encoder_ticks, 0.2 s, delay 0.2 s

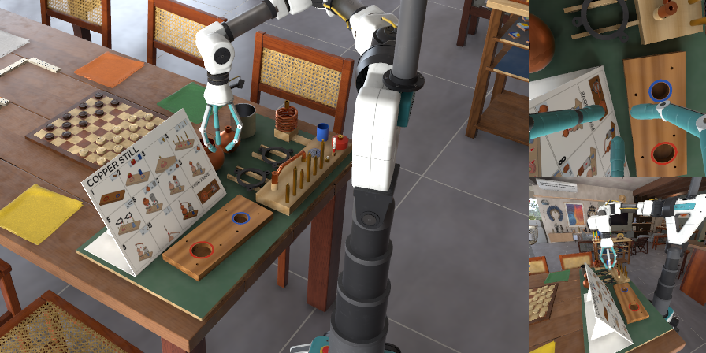R joints 95 56 -112 100 -84 69 101, 479 -225 226, -3 11 -99, -50 86 11, 33, tips 0 -23 200, 20 11 200, -20 11 200. Torso joints 482. Base. Camera -121 1396 1496, 22 -75 -63, -96 -28 0
3134,2690,770,3183,1089,2836,3194,33,0,-23,200,20,11,200,-20,11,200,482,0,0,2048

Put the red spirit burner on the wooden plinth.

3095,2860,785,3220,1074,2821,2788,33,0,-23,200,20,11,199,-20,11,199,480,0,0,2048
